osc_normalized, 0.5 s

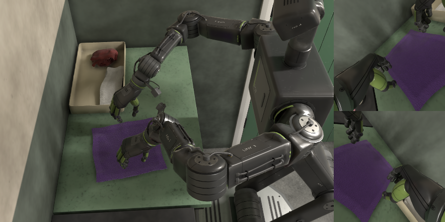R 548 -82 930, 0 -1 -100, 91 42 0, 41, tips 15 19 124, 21 75 125, 4 75 126, -12 75 122, -28 77 109. L 507 111 930, 0 1 -100, -100 5 0, 40, tips 15 -19 124, 21 -75 126, 4 -75 125, -12 -75 121, -28 -77 109. Base. Camera 402 836 1959, 0 -68 -74, -100 0 0

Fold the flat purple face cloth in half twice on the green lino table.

[0.093, -0.013, -0.268, 0.015, -0.045, -0.194, 0.15, 0.000, 0.000, 0.000, 0.000, 0.000, 0.000, 0.000, 0.000, 0.000, 0.000, 0.000, 0.000, 0.000, 0.000, 0.000, 0.092, 0.057, -0.260, 0.011, -0.043, 0.284, 0.16, 0.000, 0.000, 0.000, 0.000, 0.000, 0.000, 0.000, 0.000, 0.000, 0.000, 0.000, 0.000, 0.000, 0.000, 0.000, 0.000, 0.000, 0.000]
